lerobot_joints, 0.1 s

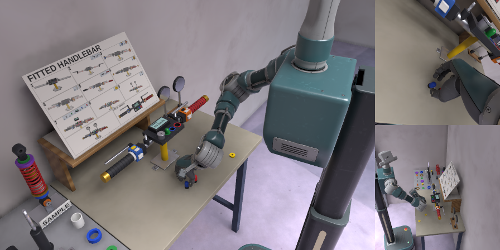R joints 51 21 -103 111 14 -99 119, 384 21 42, -1 0 -100, 94 -35 -1, 27, tips 15 25 125, 24 68 125, 6 68 126, -10 40 66, -22 39 60. Torso joints 770. Base. Camera -6 695 924, 38 -69 -62, -89 -46 -3
{"j1.pos": 51.3, "j2.pos": 20.8, "j3.pos": -103.4, "j4.pos": 110.7, "j5.pos": 13.7, "j6.pos": -98.7, "j7.pos": 118.7, "grip.pos": 28, "thumb_x.pos": 14.8, "thumb_y.pos": 25.5, "thumb_z.pos": 124.7, "index_x.pos": 23.8, "index_y.pos": 67.7, "index_z.pos": 125.3, "middle_x.pos": 6.4, "middle_y.pos": 67.5, "middle_z.pos": 125.5, "ring_x.pos": -9.8, "ring_y.pos": 40.3, "ring_z.pos": 66.4, "little_x.pos": -21.5, "little_y.pos": 38.9, "little_z.pos": 60.1, "t1.pos": 770.5, "forward.pos": 0.0, "left.pos": 0.0, "turn_left.pos": 0.0}

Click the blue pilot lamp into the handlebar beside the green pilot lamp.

{"j1.pos": 50.7, "j2.pos": 20.7, "j3.pos": -103.7, "j4.pos": 109.6, "j5.pos": 13.0, "j6.pos": -97.8, "j7.pos": 118.8, "grip.pos": 28, "thumb_x.pos": 14.4, "thumb_y.pos": 26.0, "thumb_z.pos": 123.9, "index_x.pos": 23.8, "index_y.pos": 67.4, "index_z.pos": 125.4, "middle_x.pos": 6.3, "middle_y.pos": 67.5, "middle_z.pos": 125.6, "ring_x.pos": -9.9, "ring_y.pos": 40.3, "ring_z.pos": 66.0, "little_x.pos": -21.1, "little_y.pos": 38.9, "little_z.pos": 59.7, "t1.pos": 770.5, "forward.pos": 0.0, "left.pos": 0.1, "turn_left.pos": 0.0}
